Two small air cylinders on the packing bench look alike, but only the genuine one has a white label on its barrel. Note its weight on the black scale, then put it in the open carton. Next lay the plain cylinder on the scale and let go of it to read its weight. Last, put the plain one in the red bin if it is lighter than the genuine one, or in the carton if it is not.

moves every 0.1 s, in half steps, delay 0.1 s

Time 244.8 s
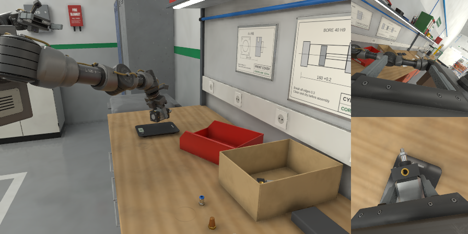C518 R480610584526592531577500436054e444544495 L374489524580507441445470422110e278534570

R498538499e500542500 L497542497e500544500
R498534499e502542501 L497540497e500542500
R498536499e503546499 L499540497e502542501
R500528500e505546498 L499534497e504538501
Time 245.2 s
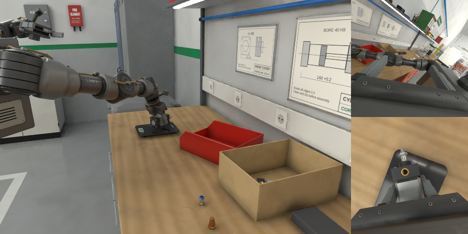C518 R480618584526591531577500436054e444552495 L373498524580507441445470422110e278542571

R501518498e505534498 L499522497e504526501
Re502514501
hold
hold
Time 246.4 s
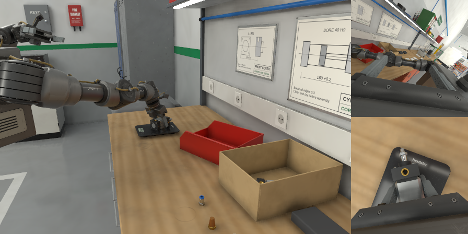C518 R480620584526591531577500436054e445556495 L373500524580507441445470422110e278545571

R499494497
hold
hold
hold
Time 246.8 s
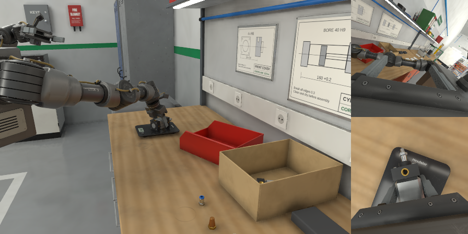C518 R480620584526591531577500436054e445557495 L374500524580507441445470422110e278545571

R500498500500500500526
hold
hold
hold
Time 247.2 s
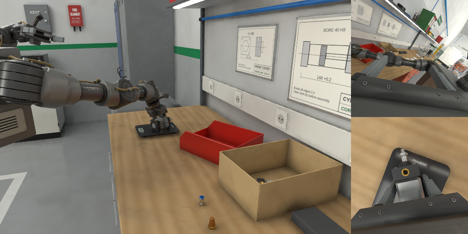C518 R480620584526591531577500436079e445556495 L373500524580507441445470422110e278545571

hold
hold
R497496497500500500508
R489476489
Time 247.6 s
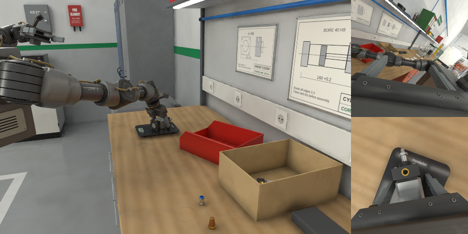C518 R480620584526591531577500436088e445557495 L373500524580507441445470422110e278545571

R483452483
R480430473
R479422470
R480426473
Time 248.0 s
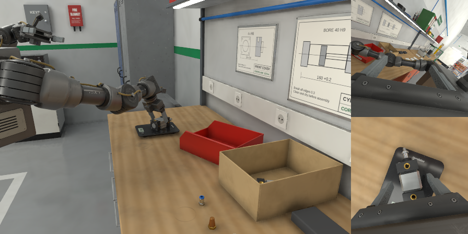C518 R476608579526591532577500436088e449561491 L373500524580507441445470422110e278545571

R486442480
R492468488
hold
R500500500
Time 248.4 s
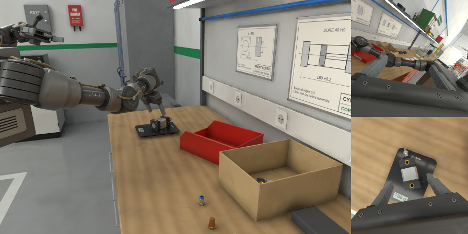C518 R474601577526591532577500436088e448561491 L373500524580507441445470422110e278545571

hold
R500500500500500500494
R505516504503500499500
R511538511506500496500
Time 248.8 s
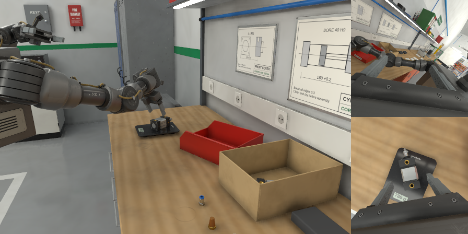C518 R474602577526591532577500436082e449561491 L373500524580507441445470422110e278545571

R518554515507500494500
R519554518507500494500
R516552519506500496500
R514548518
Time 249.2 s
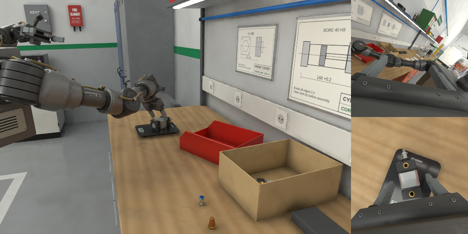C518 R478612580529589535577500436082e450564489 L373500524580507441445470422110e278545571

R514544518
R514540518
R510530513
R504514506
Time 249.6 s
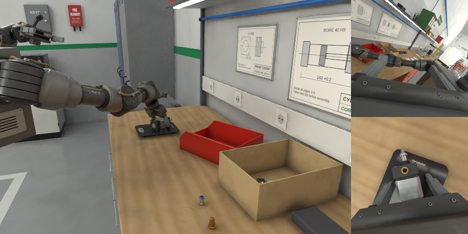C518 R480620584529589536577500436082e448561492 L373500524580507441445470422110e278545571

R502502501
R501500498500500500460
R501500498500500500460
R500500500500500500460
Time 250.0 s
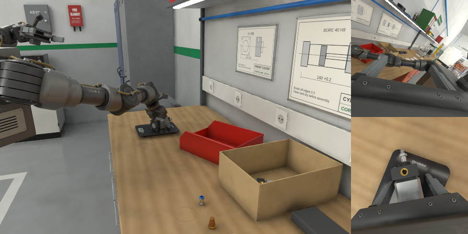C518 R481620584529589536577500436082e447561492 L373500524580507441445470422110e278545571

hold
hold
R500498500500500500460
R500498500500500500460
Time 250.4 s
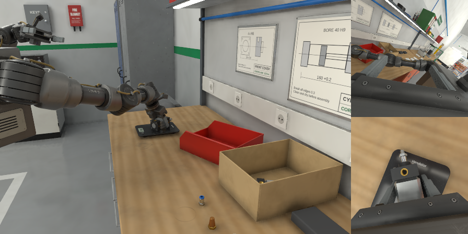C518 R480620584530589536577500436054e447561492 L373500524580507441445470422110e278545571

R500498500500500500490
R500498500500500500490
R500484500500500500490
R501462498
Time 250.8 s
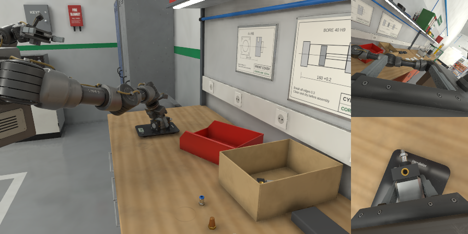C518 R480620584529589536577500436054e447561492 L373500524580507441445470422110e278545571

R500432500
R498410499e510480502
R496424499e506484502
Re501492503
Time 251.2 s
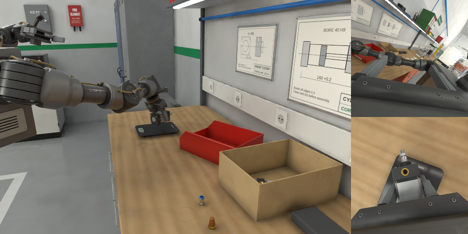C518 R481608584529589536577500436054e449558492 L373500524580507441445470422110e278545571

hold
hold
hold
R515468482501506498500
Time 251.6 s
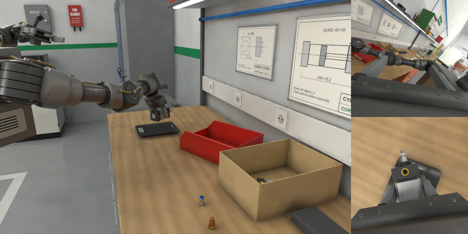C518 R481607584529589535577500436054e449558492 L374501524580507441445469422110e278545571

R534444464501512498500
R560434440500520500500
R577442423500526500500
R589454415500532500500
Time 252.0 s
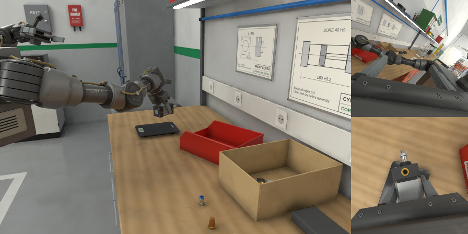C518 R490598574533589532569500428054e455558488 L373500524580507441445470422110e278545571

R595460410500536500500
R593468410500538500500
R595472406500540500500
R593480405500542500500
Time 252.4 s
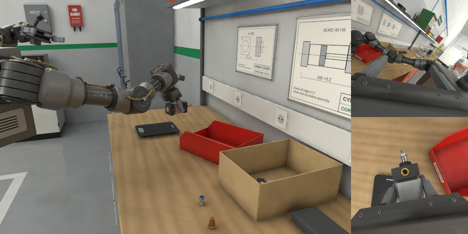C518 R508592558540589523550500413054e463560481 L374500524580507441445470422110e278545571

R595486404500544500500
R595494404501544498500e536510458
R593500405501542498500
R590512406498540499500
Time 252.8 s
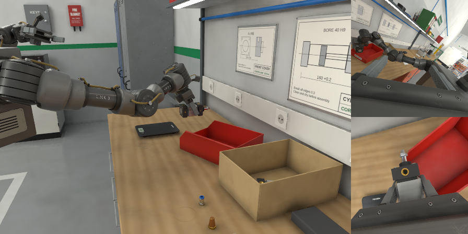C518 R526592540545589511523500403054e470561473 L374500524580507441445470422110e278545571

R586520411500538500500
R580540415500536500500
R573558423501534498500
R553582441499528497500
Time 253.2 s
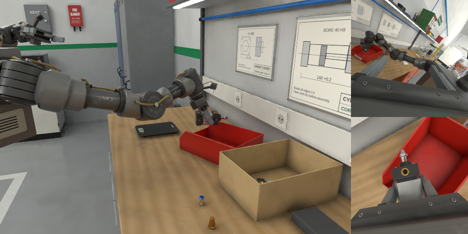C518 R542600523546589500499500400054e477561464 L374500524580507441445470422110e278545571

R535598460501524498500
R514598482500514500500
R504580495 L496500500
R496558500
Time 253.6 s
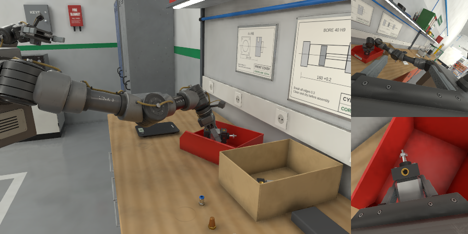C518 R548619518546589494488500401054e477563462 L374500524580507441445469422110e278545571

R496538500
R496516500
R496502500
hold
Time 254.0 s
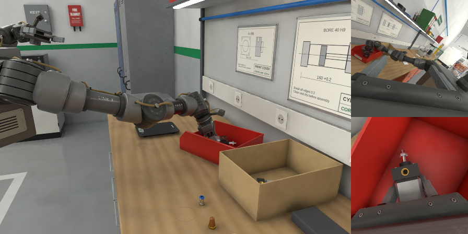C518 R547624518546589494488500401054e476564462 L373500524580507441445470422110e278545571

hold
hold
R500496500
hold
hold
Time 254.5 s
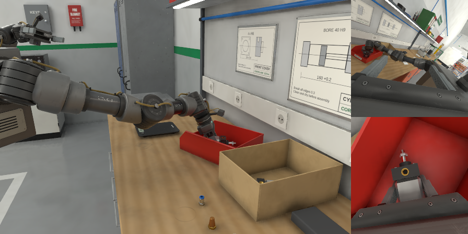C518 R547624518546589494488500401054e476565462 L373501524580507441445470422110e278545571

hold
R498496499
R498494499
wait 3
R498498499500500500512
hold
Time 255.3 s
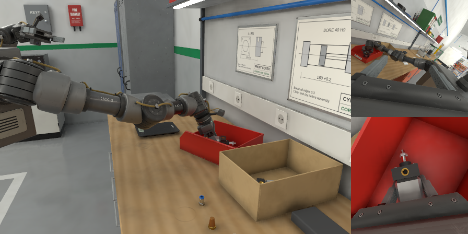C518 R547624518546589494488500401055e476565462 L373500524580507441445470422110e278545571

hold
hold
R500500500
R489484502
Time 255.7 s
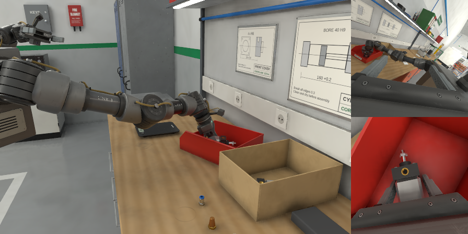C518 R547623518546589494488500401066e476565462 L373500524580507441445470422110e278545571

R475460503
R462430504
R456410502
R463396496
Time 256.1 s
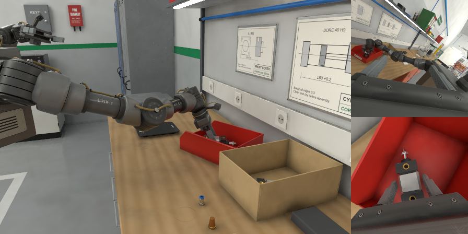C518 R541612519546589495488500401066e476567461 L373500524580507441445470422110e278545571

R473394487500500500522
R484398470
R490410455
R487438452e471528519
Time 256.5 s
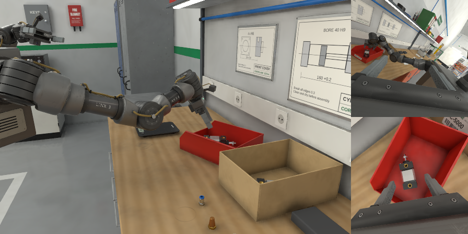C518 R537592514546588496489501401088e472569465 L373500524580507441445470422110e278545571

R479464455497502501500e470550499
R474482466e476560480
R481490482e489540479
hold
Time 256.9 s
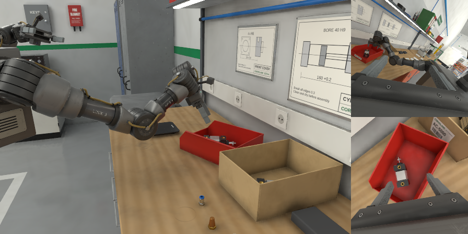C518 R533587508546589495488500401088e468578463 L373500524580507441445470422110e278545571

hold
hold
hold
hold
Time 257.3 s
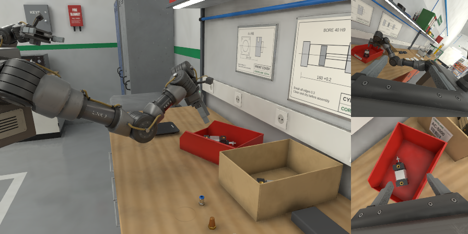C518 R533587508546589494488500401088e468578463 L373500524580507441445470422110e278545571

hold
hold
hold
hold
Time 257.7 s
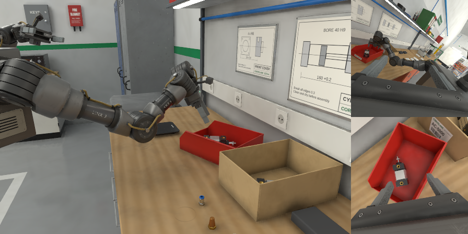C518 R533587508546589494488500401088e468578463 L373500524580507441445470422110e278545571

hold
hold
hold
hold
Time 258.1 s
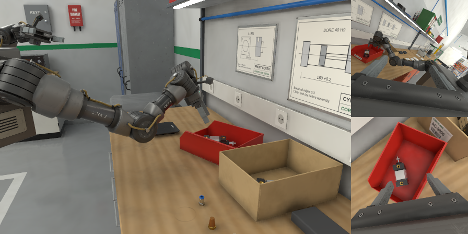C518 R533587508546589494488500401088e468578463 L373500524580507441445470422110e278545571

done
